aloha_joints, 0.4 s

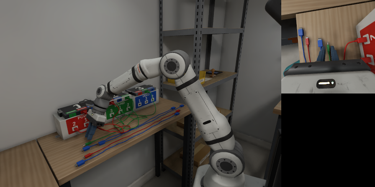R joints -1 25 94 35 52 -84, 653 110 44, 21 45 -87, 91 -42 0, 18. Torso joints 309. Camera 94 611 481, 44 -84 -31, -89 -45 -5
[-0.016, 0.441, 1.641, 0.609, 0.910, -1.464, 0.16, 0.309]

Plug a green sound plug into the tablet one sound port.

[-0.015, 0.458, 1.649, 0.620, 0.899, -1.498, 0.16, 0.309]
